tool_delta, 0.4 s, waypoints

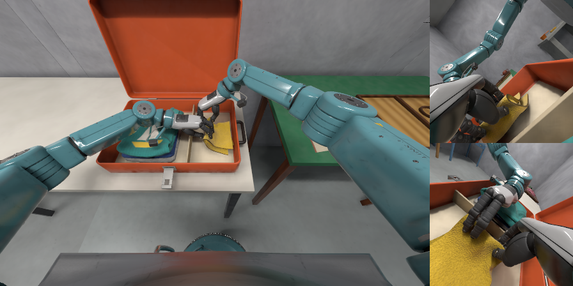R -25 429 414, -2 100 -4, -100 -2 1, 2, tips 18 41 123, 21 60 126, 3 55 125. L -31 430 338, 55 84 5, -84 55 1, 3, tips 15 -42 122, 22 -60 126, 3 -60 126. Base. Head 0 54. Camera 492, 0 81 58, 100 0 0

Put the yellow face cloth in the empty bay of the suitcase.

R500508503501500500498t503537478i499469484m502488493 L501508498494500500497t506466479i497529486m502516492 B501500500 E499500
